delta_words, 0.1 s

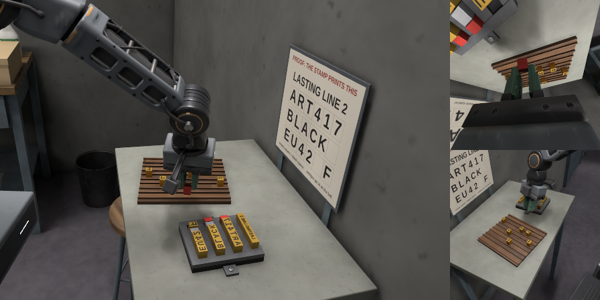R -42 427 692, -1 95 32, -100 -3 5, 15. Camera 1369, 4 45 89, 100 -8 0

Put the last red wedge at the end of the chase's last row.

R right 4 near 28 tipaway 2 ccw 10 tipright 1 close 15
